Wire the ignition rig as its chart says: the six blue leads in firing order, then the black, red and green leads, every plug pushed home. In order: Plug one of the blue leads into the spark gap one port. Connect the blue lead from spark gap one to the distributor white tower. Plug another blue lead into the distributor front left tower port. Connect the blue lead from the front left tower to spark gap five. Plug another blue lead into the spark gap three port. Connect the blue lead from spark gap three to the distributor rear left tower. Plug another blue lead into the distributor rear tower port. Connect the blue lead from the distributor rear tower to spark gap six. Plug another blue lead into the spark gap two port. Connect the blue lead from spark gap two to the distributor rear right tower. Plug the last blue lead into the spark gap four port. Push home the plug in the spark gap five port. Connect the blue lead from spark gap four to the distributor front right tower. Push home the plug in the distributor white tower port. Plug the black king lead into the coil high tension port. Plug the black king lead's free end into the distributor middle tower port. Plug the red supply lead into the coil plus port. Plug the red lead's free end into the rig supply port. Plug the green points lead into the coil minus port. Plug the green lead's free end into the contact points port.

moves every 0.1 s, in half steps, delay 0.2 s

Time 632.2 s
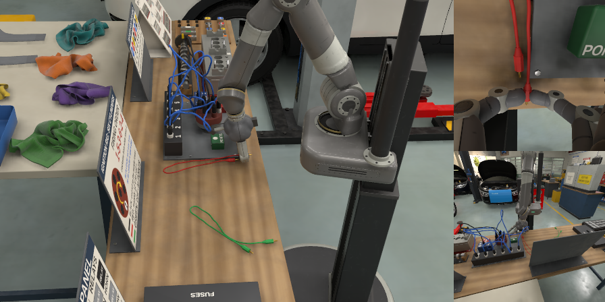C537 R522788632520597512490489599005t500482658i530615665m500510660r470616664e545630609

Ri500497502m500488493r500497502
hold
Rt500509495i500497502m500486492r500497502
Rt500510495i500495503r500496503
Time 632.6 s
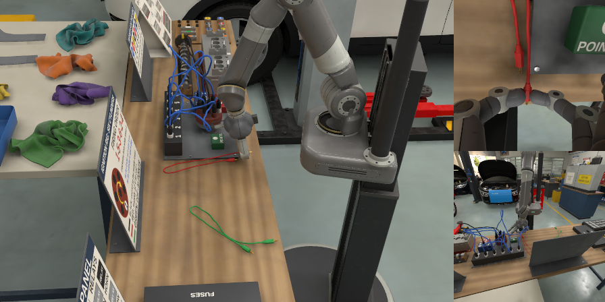C537 R522786632520597512490489599005t500483658i530612667m500510661r470612667e548629609

R503494507498500501500t500509495i500493504m500487492r500493504
R508486518i500492505r500493504
R515478539495500502500i500492505r500494503
R520472559494500505500i500492504r500493504
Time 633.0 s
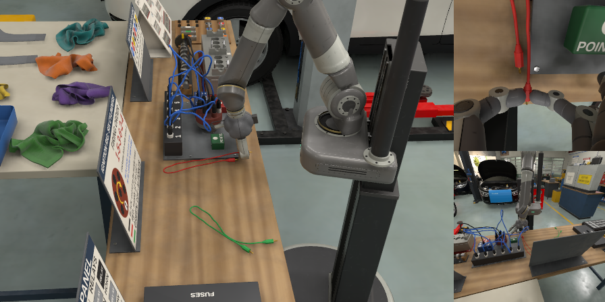C537 R522785633520597512490490599004t500483659i530607670m500510661r470608670e548629609

R518474580494500511500t500510494i500495502m500485491r500493503
R513482593496498515500t500512493i500497501m500483489r500494503
R508488602497500517500t500513492i500497501m500481487r500496502
R505490603497500519500t500514492i500498501m500480487
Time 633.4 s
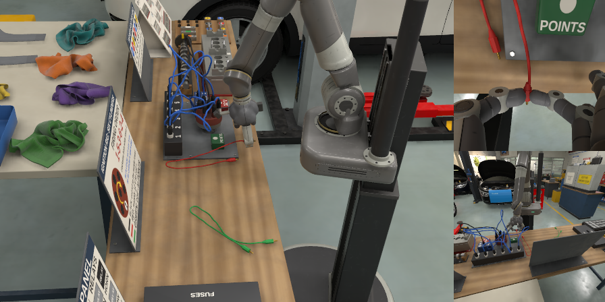C537 R526780645515599508491493599004t500483659i530598675m500510661r470599674e557625617

R502490593496500521500i500499500m500479486r500501500e522498540
R503490580496502526500t500515491i500502499m500478486r500502499e524498535
R502492567497504528500m500478485e527498536
R501492556498504529500t500515490m500477485e530498537
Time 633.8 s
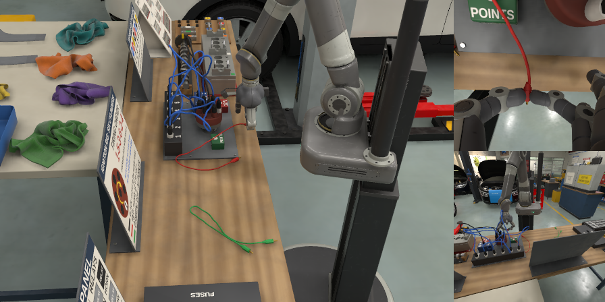C537 R527778666501600504491496600004t500483659i530596676m500511661r470596676e562624627

R501494550498504529500t500516490m500476484e531500539
R500494548498504529500e527504541
R497494547496504530500t500517489i500499501m500475483r500499500e521506541
R498494549496506530500e520510546
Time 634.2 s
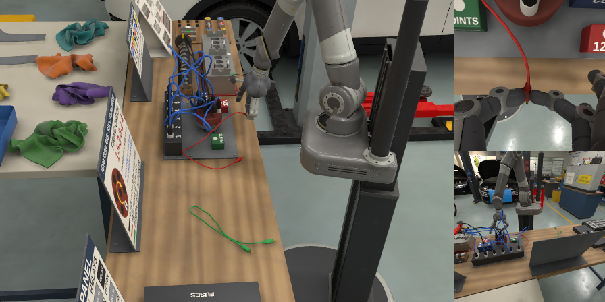C537 R526776680480598502495497600004t500483659i530597675m500510661r470598675e568624635

R497492552496506535500i500498501m500475482r500498501e524512553
R496492550497508537500
R490492542499512538500
R487494530501514537500
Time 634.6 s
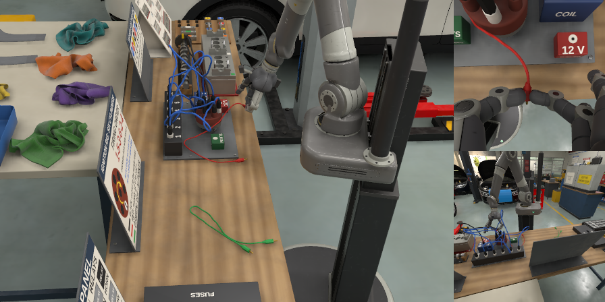C537 R526775691458591500499500600004t500483659i530597676m500510661r470597675e572626645

R486496522503514536500
R484496518504516538500
R483496516504516538500
R483494516506516537500
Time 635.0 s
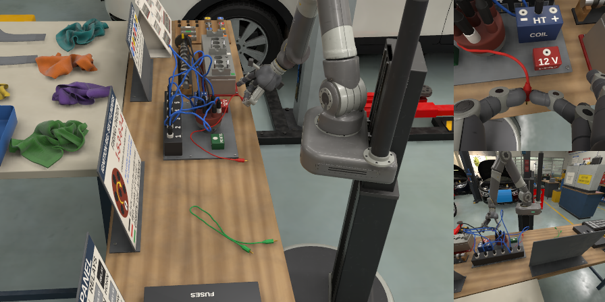C537 R523773699436577506509500600004t500483659i530596676m500510661r470596676e576630656

R483496516507516534500
R481498515507518534500t500518488i500499500m500475483r500499500
R475498513507518536500
R468500512508518533500
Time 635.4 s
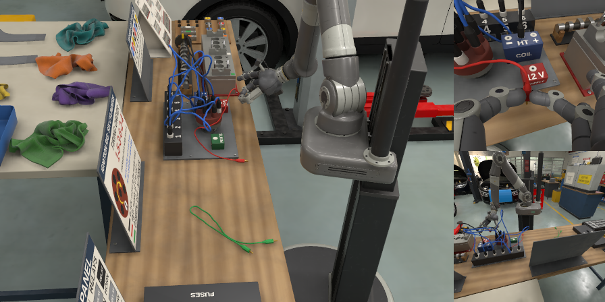C537 R519772703420557517521499598004t500483659i530596676m500510661r470596676e578636667

R458502510509520531500
R451498509511522530500
R449492508510524526500e479560547
R452490506509520520500e477546532
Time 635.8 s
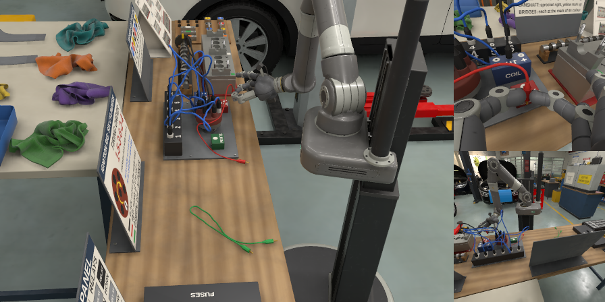C537 R513771707412536533535500594004t500483659i530594676m500510661r470594676e577648681

R460492503506514513500
R471504500503508507500
R485522500502504504500t500516489i500499501m500477485r500499500
R494528501t500513491i500497502m500482489r500497501
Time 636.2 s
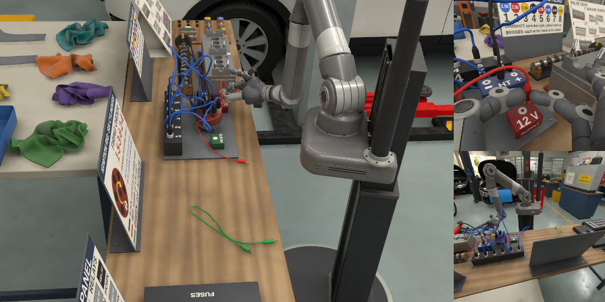C537 R503769710414521547548499588004t500483659i530594676m500510661r470595676e572657687

R497522499499500503500t500510494i500496502m500487493r500496502
R498512496t500509494i500498501m500488493r500499501
Ri500501500r500501500
Ri500502499
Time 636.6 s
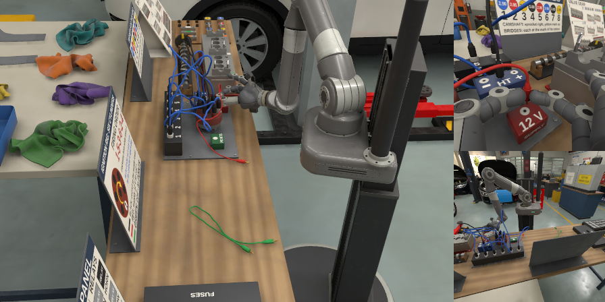C537 R501774710415519549550500587004t500483659i530592677m500510661r470592677e570664691

R500500500
hold
R500500500500496500500
R500502500498486501500
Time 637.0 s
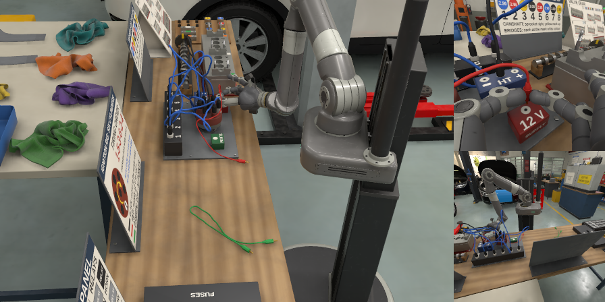C537 R501774710415518549550500587004t500483659i530593677m500510661r470593677e569665692

R501504502498478501500
R503506503496474502500t500510493i500501500m500486492r500502499
R503508501496478502500t500509494m500487493
R502508499500488500500t500510494m500486492
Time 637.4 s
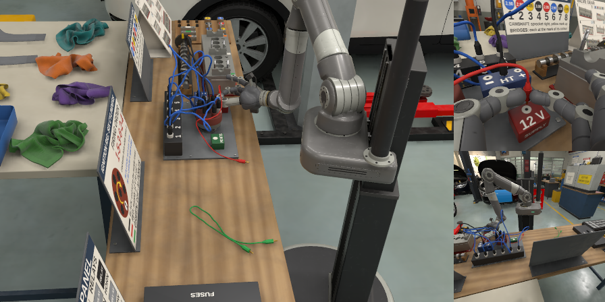C537 R501775710410518541541501591004t500483659i530593677m500510661r470593677e572664692

R500506500t500509494m500487493e509506505
R501502502500498500500
hold
hold
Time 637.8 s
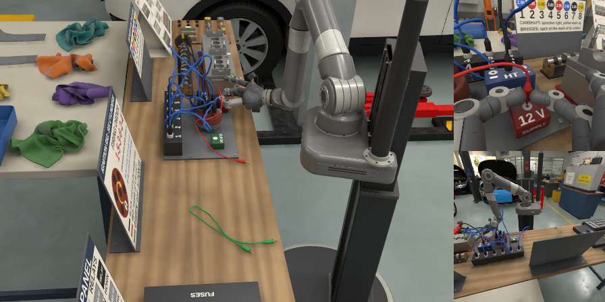C537 R501776709407518531532502595004t500483659i530595677m500510661r470595676e574666694

hold
R499502498
R500506496
R501508497
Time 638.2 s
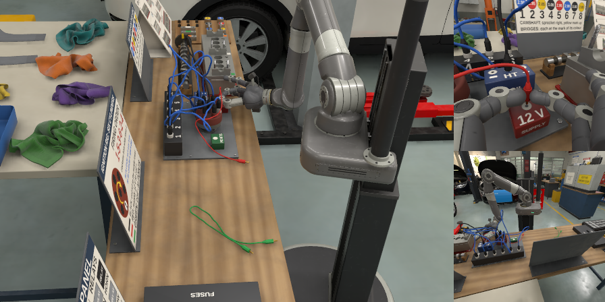C537 R501777710406518530531502595004t500483659i530595677m500510661r470595676e575666694

R499508498
R500510500
R500510500
Rt500511493m500485490
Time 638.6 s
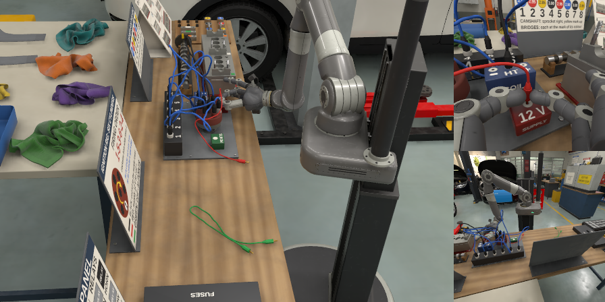C537 R501778709406518530531502595004t500483659i530595677m500511661r470595676e575667695

R499504498t500512492m500482488
Rt500514491m500480486
Rt500515490m500478485
R499504498t500517489m500474482
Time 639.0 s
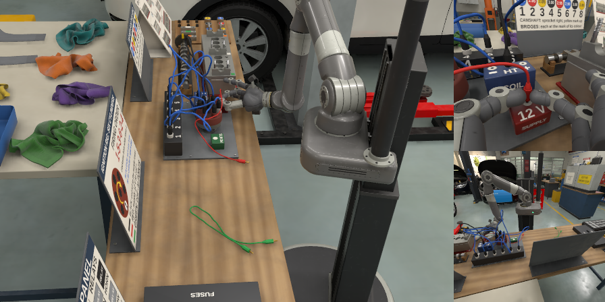C537 R501779709406518530531502595004t500483659i530595677m500511661r470595676e575668695

R500508500
R500512500
Rt500517488
hold
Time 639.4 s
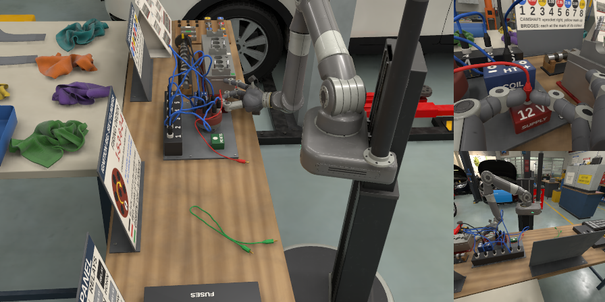C537 R501780709406518530531502595004t500483659i530595677m500510661r470595676e574669696

R500506500
hold
R500506500499502498500
R500504500499512498500
R499504498500522500500
R498502496500526500500
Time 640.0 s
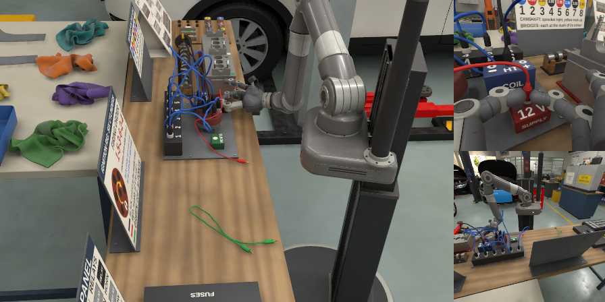C537 R501780709407518531532502595004t500483659i530595677m500510661r470595676e574669696

R498502496500524500500
R499502498500516500500
hold
hold
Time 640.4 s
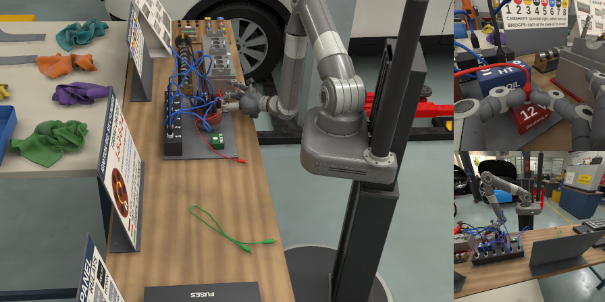C537 R501780709413518546547503588004t500483659i530595677m500510661r470595676e571671696

Rt500513491m500480487
Rt500505497m500493496
Rt500499500m500501500
Rt500498500m500502500
Rt500496500m500504500
Rt500495500m500505500
Rt500491499i500515492m500512499r500514493
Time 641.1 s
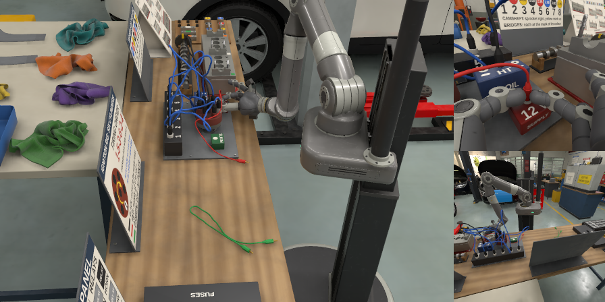C537 R501780709414518548550503587005t500482659i530595677m500511661r470595676e570671696

Rt500494499i500520488m500510499r500520489
Rt500497499i500521487m500507499r500522486
Ri500516489r500516489
Ri500512491r500512491
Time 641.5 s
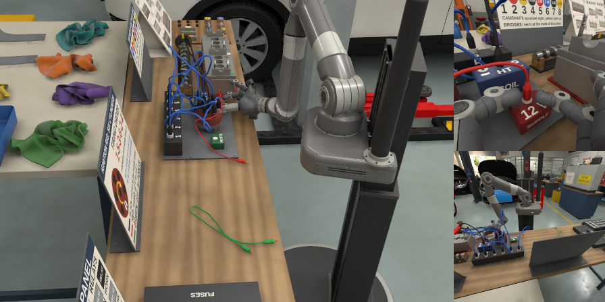C537 R501780709414518548550503587022t500475658i530605671m500520660r470605671e570672696

Ri500508494
Rr500503497
Ri500502498r500501499
R502500499r500501499
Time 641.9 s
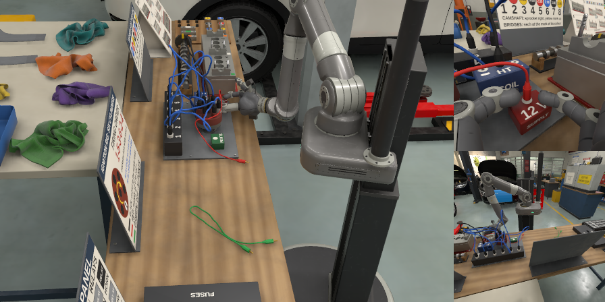C537 R501780709414518548550503587024t500475658i530622659m500523660r470623658e570671696

R505498498r500504496
R511496495502500499500r500504496
R518492492501498497500
R528488490501494497500e525482497
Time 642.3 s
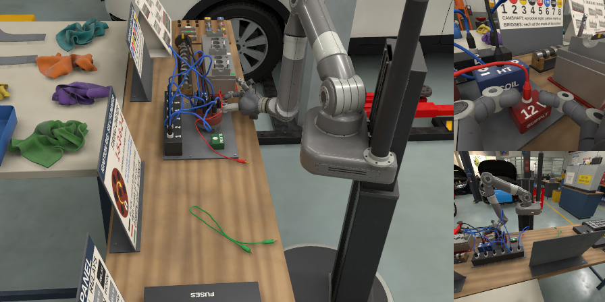C537 R502780709414518548550503587024t500475658i530624657m500523660r470622659e571671696

R541484495499486494500r500504496e537466490
R549480502498482490500e538446477
R541476504493482484500
R530472504489488476500
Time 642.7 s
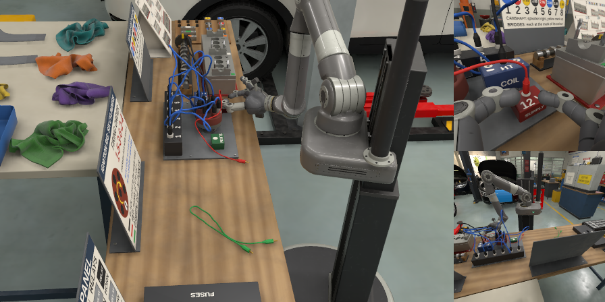C537 R508778707413520544545501589024t500475658i530624657m500523660r470622660e576667695

R517468503489494470500
R509466505486498465500
R502466505485500463500
R502466504485502463500
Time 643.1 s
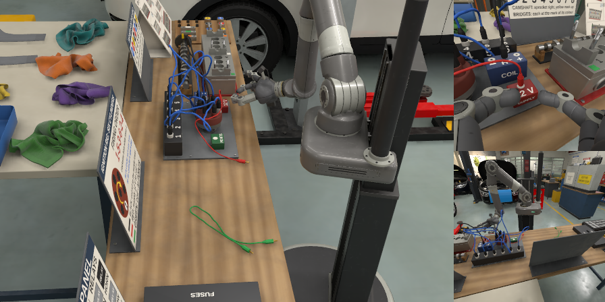C537 R515772708414537534537500593024t500475658i530624657m500523660r470622660e577648681

R500468504485504463500
R500470504486504465500
R495478504485508467500
R489484505487510471500
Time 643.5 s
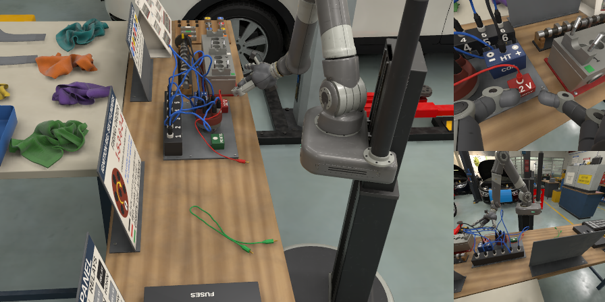C537 R516766709427562529538501593024t500475658i530624657m500523660r470622660e576630656

R486488502489510476500
R487492501492508482500
R492494501493508484500
R492496501493508484500
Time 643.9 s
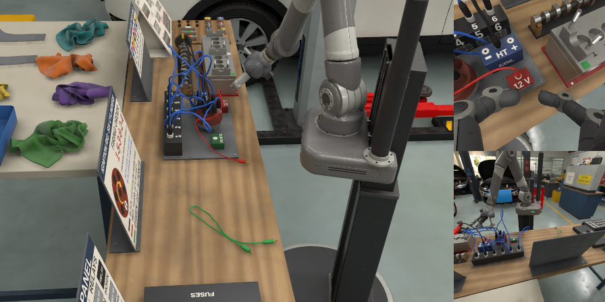C537 R515762709444578527544501590024t500475658i530624657m500523660r470622660e577624644

R490496502493508485500
R489496500492508488500e472502482
R489496500492508486500
R489496500492508486500
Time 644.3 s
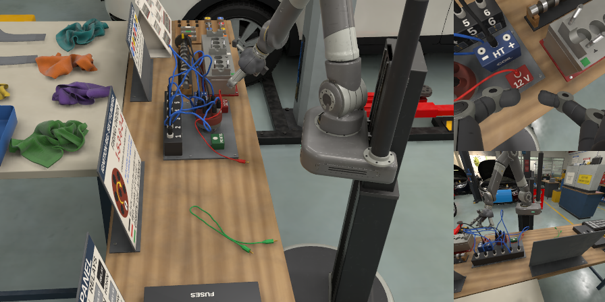C537 R513761710455586525549500587024t500475658i530624657m500523660r470622660e576624641

R493498503492510486500
R492498501488512483500
R487496501487512480500
R484494503483514477500
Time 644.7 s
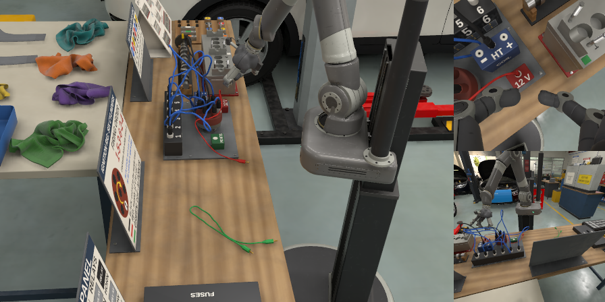C537 R511760710465591522555501584024t500475658i530624657m500523660r470622660e568624637

R482496504480516474500
R478502505479516472500
R473508503479516472500
R470512501478518475500
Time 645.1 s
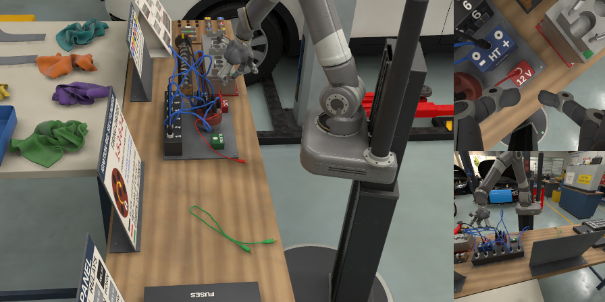C537 R508759711482597513564501577024t500475658i530624657m500523660r470622660e556628635

R471512500477516478500
R476512500478514481500
R483510501485510487500
R489506500490506493500
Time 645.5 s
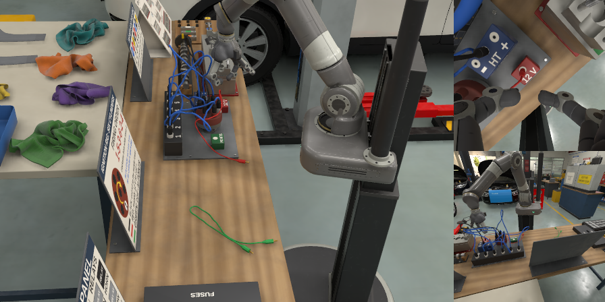C537 R503761711502600498573500568024t500475658i530624657m500523660r470622660e540638638

hold
hold
R500512500
R501528497
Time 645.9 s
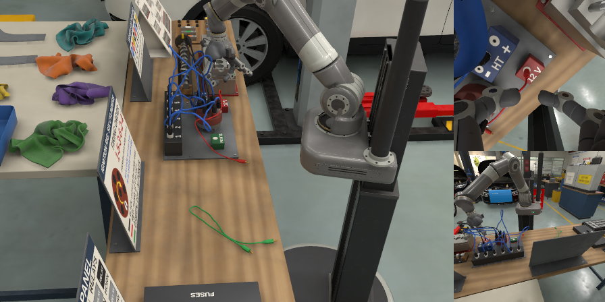C537 R500763711508599490577500564024t500475658i530624657m500523660r470622660e534644642

R503544497
R503550497
R503546497
R502540499
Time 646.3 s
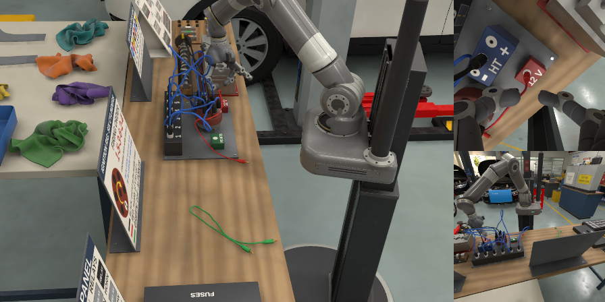C537 R501768710508599490577500564024t500475658i530624657m500523660r470622660e533646643

R500532500
R499526498
R500518500
R500510500
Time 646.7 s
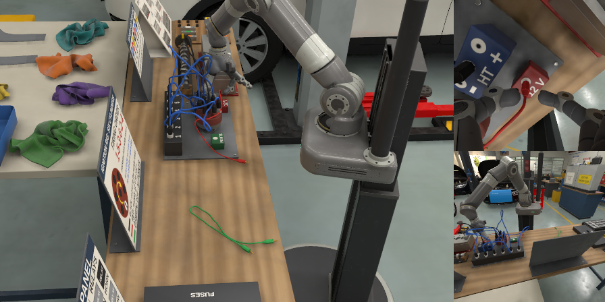C537 R501777710508599490577500564024t500475658i530624657m500523660r470622660e530650646

R500506500
hold
hold
hold
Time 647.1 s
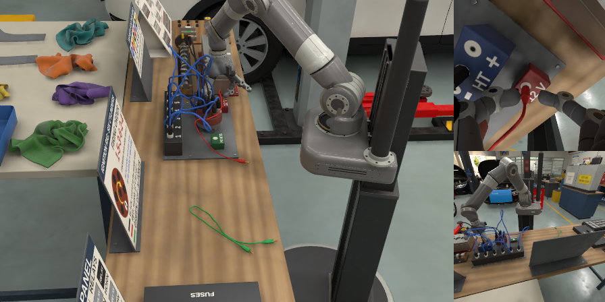C537 R501780710508599490577500564024t500475658i530624657m500523660r470622660e529651646

hold
R497502499t500505500m500495500r500503497
R497502497
R497502497t500499500m500495500
R499500498t500497500m500495500
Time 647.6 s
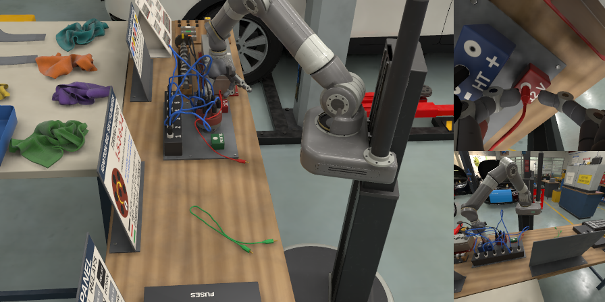C537 R501780710508599490577501564023t500476658i530624657m500522660r470622660e529651646

R500498500m500495500
R499492498m500495500
R497486499m500495500
R500482500m500495500
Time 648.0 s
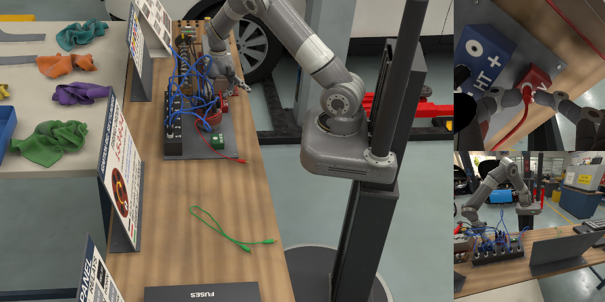C537 R501780709508599490577501564015t500477657i530624657m500516660r470621660e529651646

R501476502m500495500
R500470500m500495500
R500466500t500506498i500498501m500495497r500503498
R500468500t500505500i500500499m500498500r500504497
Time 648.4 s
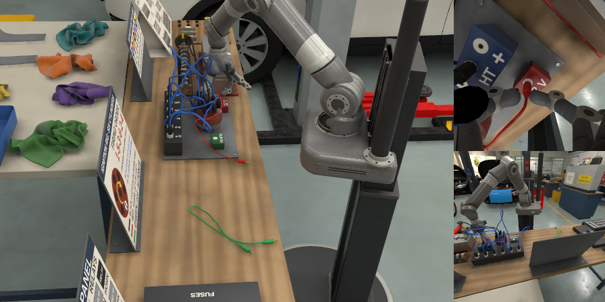C537 R500776709508599490577500564011t500475658i530624657m500510660r470621660e530649645

R500480500t500507500i500501499
Rt500506501m500497502
R500500500t500506500m500496500
Rt500506500m500496500
